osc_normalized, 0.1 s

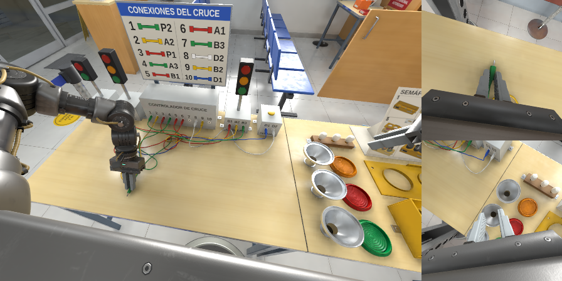R 441 -374 297, 30 30 -91, 71 -71 0, 26. L 317 362 22, -55 -2 -84, -4 100 0, 12. Base. Camera 125 12 614, 62 10 -78, 16 -99 0

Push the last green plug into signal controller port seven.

[0.000, 0.000, 0.000, 0.000, 0.000, 0.000, 0.53, 0.015, -0.011, 0.124, 0.000, 0.001, -0.027, 1.00, 0.000, 0.000, 0.000]
